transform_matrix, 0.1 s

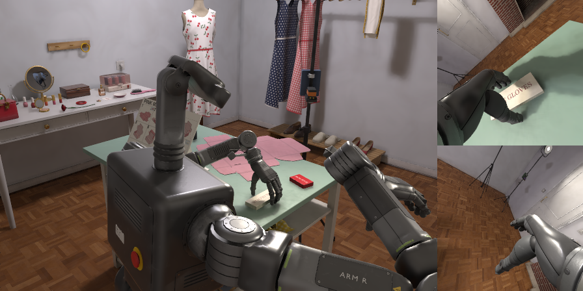R 459 -275 1043, 24 -9 -97, 91 -33 26, 96, tips 15 -12 123, 21 106 124, 4 106 125, -13 107 122, -28 104 102. L 547 261 816, 0 0 -100, -16 99 0, 81, tips 15 1 125, 21 -95 126, 4 -95 125, -12 -96 122, -28 -96 106. Base. Camera -287 -644 1516, 53 76 -37, 82 -57 0
right matrix: 0.338 0.909 0.244 0.459 0.941 -0.327 -0.085 -0.275 0.002 0.259 -0.966 1.043; gripper: 0.096; thumb: 0.015 -0.012 0.123; index: 0.021 0.106 0.124; middle: 0.004 0.106 0.125; ring: -0.013 0.107 0.122; little: -0.028 0.104 0.102
left matrix: -0.987 -0.160 0.002 0.547 -0.160 0.987 -0.002 0.261 -0.002 -0.003 -1.000 0.816; gripper: 0.081; thumb: 0.015 0.001 0.125; index: 0.021 -0.095 0.126; middle: 0.004 -0.095 0.125; ring: -0.012 -0.096 0.122; little: -0.028 -0.096 0.106
base: 0.000 0.000 0.000

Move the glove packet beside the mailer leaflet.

right matrix: 0.338 0.909 0.244 0.459 0.941 -0.327 -0.085 -0.275 0.003 0.258 -0.966 1.043
left matrix: -0.987 -0.161 0.002 0.547 -0.161 0.987 -0.002 0.261 -0.001 -0.002 -1.000 0.816; gripper: 0.078; thumb: 0.015 -0.001 0.125; index: 0.021 -0.093 0.126; middle: 0.004 -0.092 0.125; ring: -0.012 -0.093 0.122; little: -0.028 -0.085 0.109
